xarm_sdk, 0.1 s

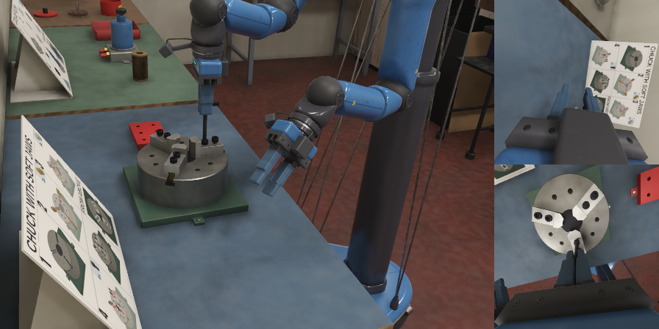R 537 184 217, 1 0 -100, -5 -100 0, 7. L 480 449 166, 66 39 -64, 70 -1 72, 30. Base. Camera 791 1251 685, -28 -83 -49, -96 29 6
right.set_servo_cartesian([537.0, 184.4, 217.4, -179.9, -0.3, -2.6])
right.set_gripper_position(67)
left.set_servo_cartesian([479.5, 449.0, 166.0, 131.7, -16.0, 106.4])
left.set_gripper_position(269)
base.move(0.0, 0.0, 0.0)

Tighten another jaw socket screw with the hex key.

right.set_servo_cartesian([536.2, 184.5, 217.6, -180.1, 0.1, -2.8])
right.set_gripper_position(1)
left.set_servo_cartesian([480.1, 449.4, 165.5, 131.8, -16.0, 106.4])
